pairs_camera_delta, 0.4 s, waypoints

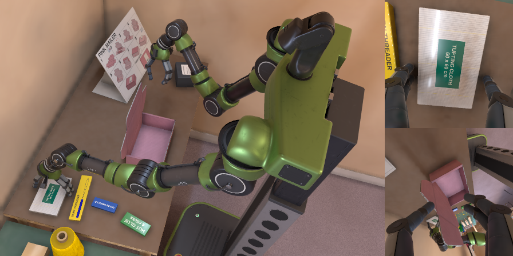R -151 -216 1530, -12 91 40, 87 29 -39, 55, tips 0 -36 145, 12 36 146, -12 36 147. L -571 247 1432, -15 71 68, -98 -19 -3, 126, tips 0 74 145, 12 -74 146, -12 -74 146. Base. Camera 1372, 14 -60 -79

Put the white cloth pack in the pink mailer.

R: position x=-1 y=+0 z=+0 rotation rx=-0.1 ry=-0.3 rz=-0.1 grip=+1 thumb thumb_x=+0 thumb_y=+0 thumb_z=+0 index index_x=+0 index_y=+0 index_z=+0 middle middle_x=+0 middle_y=+0 middle_z=+0 | L: position x=+0 y=+1 z=+0 rotation rx=+0.1 ry=+0.1 rz=+0.5 grip=-20 thumb thumb_x=+0 thumb_y=-13 thumb_z=+0 index index_x=+0 index_y=+11 index_z=+0 middle middle_x=+0 middle_y=+12 middle_z=+0 | base forward=+0 left=+0 turn_left=+0.0
